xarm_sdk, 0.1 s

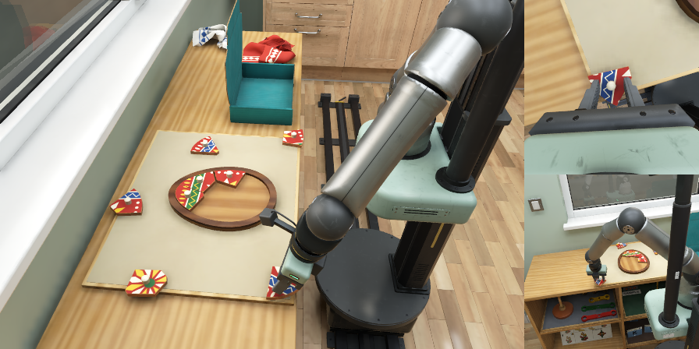R 332 431 39, 31 -8 -95, -24 -97 0, 41. Base. Camera 334 895 739, 6 -74 -67, -100 -9 0
arm.set_servo_cartesian([332.0, 430.5, 38.9, 179.8, -18.9, -13.8])
arm.set_gripper_position(313)
base.move(0.0, 0.0, 0.0)

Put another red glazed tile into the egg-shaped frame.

arm.set_servo_cartesian([331.9, 430.5, 39.2, 179.9, -18.9, -13.8])
arm.set_gripper_position(4)
base.move(0.0, -0.1, 0.0)
